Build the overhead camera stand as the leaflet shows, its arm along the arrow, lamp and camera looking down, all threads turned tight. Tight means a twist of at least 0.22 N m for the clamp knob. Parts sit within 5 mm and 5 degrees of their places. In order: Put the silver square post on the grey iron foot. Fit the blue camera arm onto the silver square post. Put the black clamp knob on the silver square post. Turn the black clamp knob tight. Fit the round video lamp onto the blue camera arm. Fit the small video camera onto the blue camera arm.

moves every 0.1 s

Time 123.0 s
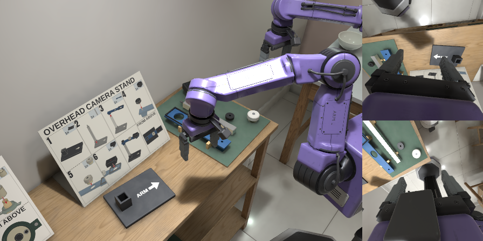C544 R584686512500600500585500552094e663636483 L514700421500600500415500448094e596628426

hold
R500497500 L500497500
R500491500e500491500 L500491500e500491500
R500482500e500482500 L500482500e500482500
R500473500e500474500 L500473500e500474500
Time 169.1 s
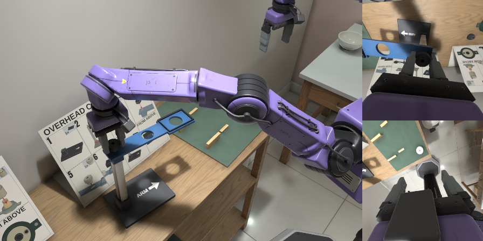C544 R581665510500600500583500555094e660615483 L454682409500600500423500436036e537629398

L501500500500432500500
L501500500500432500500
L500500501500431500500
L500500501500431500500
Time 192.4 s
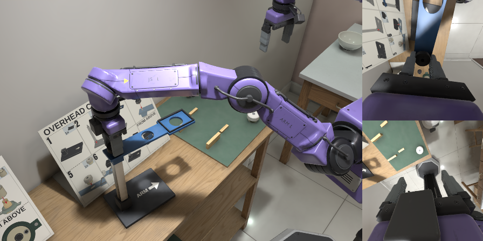C544 R581665510500600500583500555094e660615483 L454684408500600499551500414036e538630407

L499500501501570500500
L500500501501570500500
L500500501501570500500
L500500501501571500500
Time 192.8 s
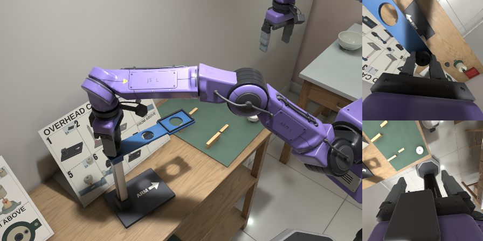C544 R581665510500600500583500555094e660615483 L454684409500600499472499404036e538629403

L500500501502571499500
L500500501502571499500
L500500500502571499500
L501500500502570499500
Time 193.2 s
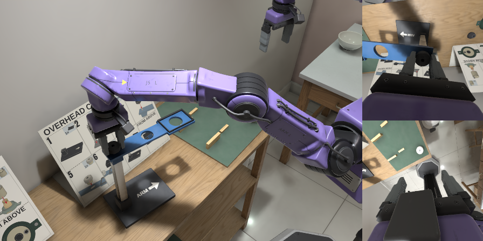C544 R581665510500600500583500555094e660615483 L453684409500600499410499456036e537629398

L501500500501570499500
L501500501501570499500e497503488
L501500501501571499500
L501500500501571499500
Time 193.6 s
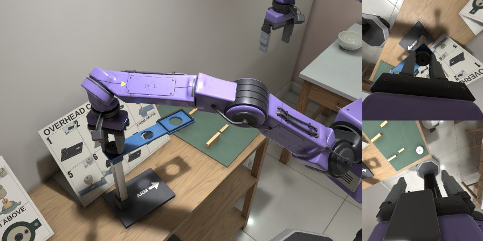C544 R581665510500600500584500555094e660615483 L453684409499600500407500536036e536629394

L501500500500571499500
L501500500500571499500
L501500500500571499500
L501500499500570499500
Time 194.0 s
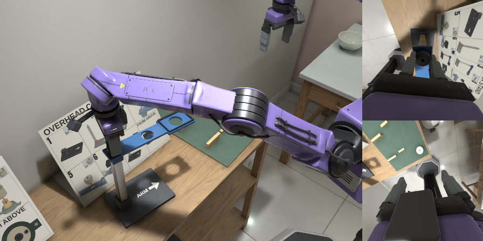C544 R581665510500600500584500555094e660614483 L453684409500600500464500593036e535631389

L501500499500570499500
L501500499500570499500
L501500500500571499500
L500500500500567500500
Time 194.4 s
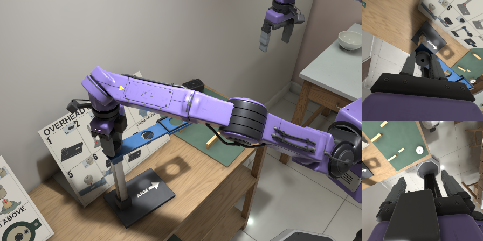C544 R581665510500600500584500555094e660614483 L454684409500600499544501590036e534634385

L500500500501548500500
hold
hold
hold
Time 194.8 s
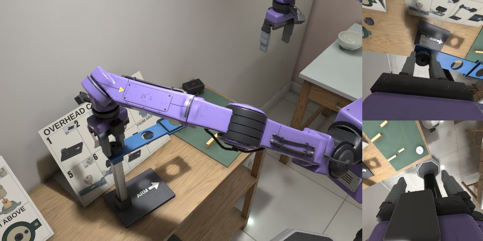C544 R581665510500600500583500555094e660614483 L454684408500600499570501572036e533636382

hold
L500500501500500500512
hold
L500500500
hold
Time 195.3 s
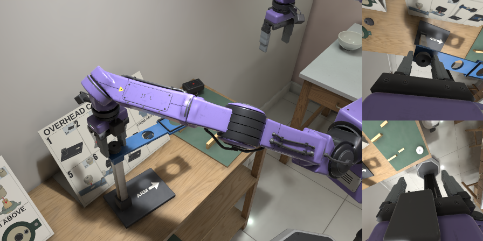C544 R581665510500600500583500555094e660614483 L453684409500600499570501572048e533636383

L501500500501496500500
L501500500501477500500
L501500500500455500500
L500499500500438500500
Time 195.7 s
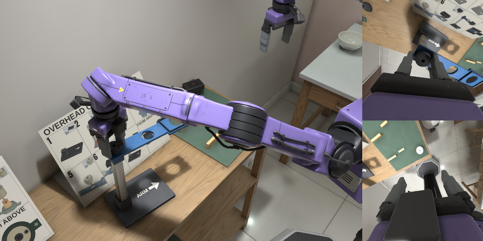C544 R581665510500600500583500555094e660614483 L454685408500600500545500589048e534635383

L500499500500431500500
L500499500500430500500
L500500500500429500500
L500500500499429500500
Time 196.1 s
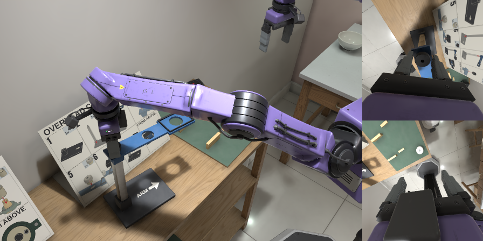C544 R581665510500600500584500555094e660614483 L454684409500600500465500594048e535632388

L500500500500429500500
L501499500500430500500
L501499501500430500500
L501499500500430500500
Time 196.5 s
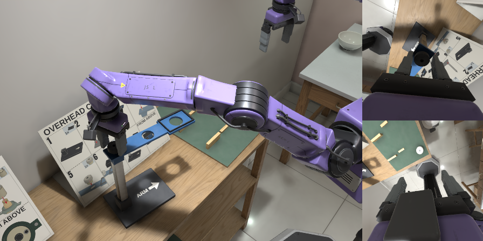C544 R581665510500600500583500555094e660614483 L454684409500600501407500537048e536630392

L500500500499429500500
L500500500500429500500
L500500500500429500500
L500500500500430500500
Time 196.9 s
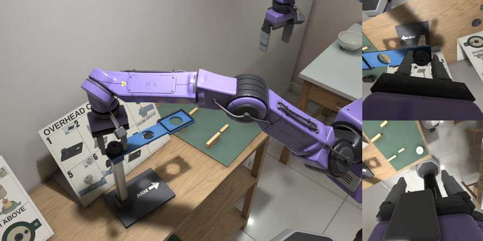C544 R581665510500600500583500555094e660614483 L454684409500600500410500456048e537629397

L501499500500430500500
L501500500500430500500
L501499500500429500500
L500500500500429500500
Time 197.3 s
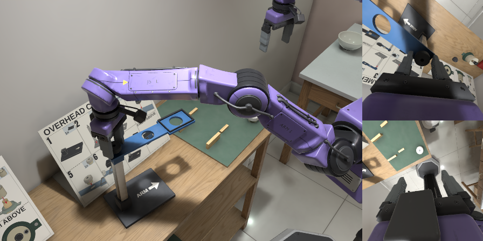C544 R581665510500600500583500555094e660614483 L454684409500600500471500404048e538628402

L500499500500429500500
L500500500500430500500
L500500500500430500500e500503514
L500500500500429500500
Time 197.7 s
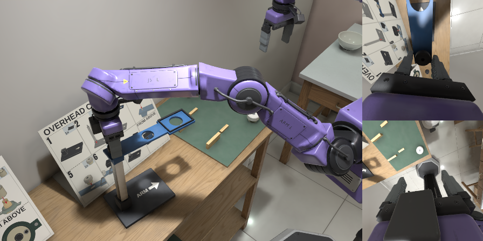C544 R581665510500600500583500555094e660614483 L454684409500600500551500414048e538629406

L500500500500429500500
L500500500500429500500
L500499500500430500500
L501500500500430500500
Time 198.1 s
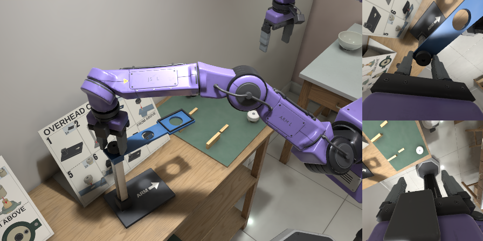C544 R581665510500600500583500555094e660614483 L454684409500600500598500479048e537630409

L501499500500433501500
L501500500500452501500
L500499500500474500500
hold
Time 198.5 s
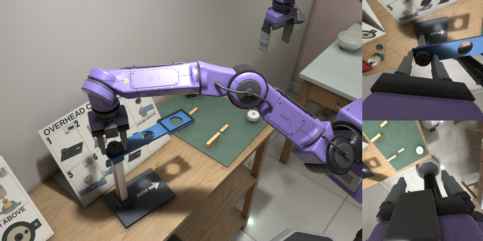C544 R581665510500600500583500555094e660614483 L454684409500600500595500531048e538631411

L500500500500499500460
L500500500500500500460
L500500500500500500460
L500499500500500500490
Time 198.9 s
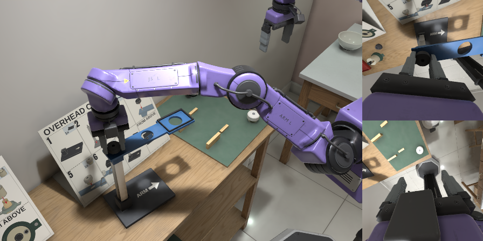C544 R581665510500600500584500555094e660614483 L454684409500600500595500532036e538631411

L500499500500504500490
L500500500500523500490e501500501
L500500500500545500500
L500500500500561500500
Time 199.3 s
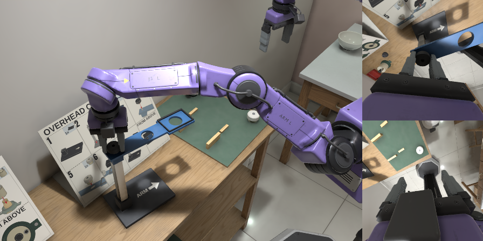C544 R581665510500600500584500555094e660614483 L454684409500600499600500502036e537631411

L500500500500567500500
L500500500501569500500
L500500499501570500500
L500500499501570500500e501498492
